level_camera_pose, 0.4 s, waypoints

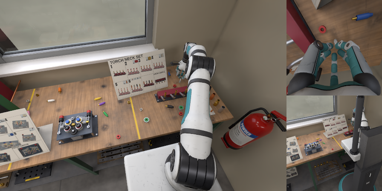R 308 772 782, -1 100 -1, 85 1 53, 20, tips 0 -18 146, 17 -6 146, 11 14 146, -10 15 146, -17 -6 147. Base. Camera 1703, 0 80 60, 100 0 0
R577693445499600499585501553020t500500500i500500500m500500500r500500500l500500500 B500500500

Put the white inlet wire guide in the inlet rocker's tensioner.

R578704446500600501595499533020
